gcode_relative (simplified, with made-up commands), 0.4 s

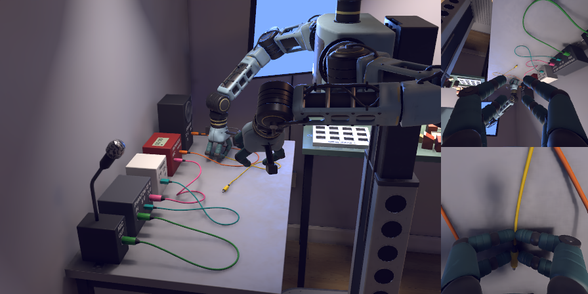R 425 -282 -8, 0 0 -100, 36 93 0, 0, tips 19 -6 108, 19 8 108, -19 11 108, -19 -12 108. L 270 315 294, 17 -65 -74, 97 25 0, 25, tips 19 21 131, 19 -20 131, -19 -20 131, -19 21 131. Base. Camera 240 1222 717, 11 -91 -41, -99 -11 -2

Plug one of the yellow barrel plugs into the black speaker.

T1 G91 G1 X-0.3 Y-0.3 Z2.2
T1 M100 (thumb) 0.0 2.2 -1.7
T1 M100 (index) 0.0 -4.2 -3.9
T1 M100 (middle) 0.0 -4.7 -3.8
T1 M100 (ring) 0.0 4.7 -3.8
T2 G91 G1 X0.0 Y0.0 Z0.0 A0.0 B0.0 C0.0 S25.7
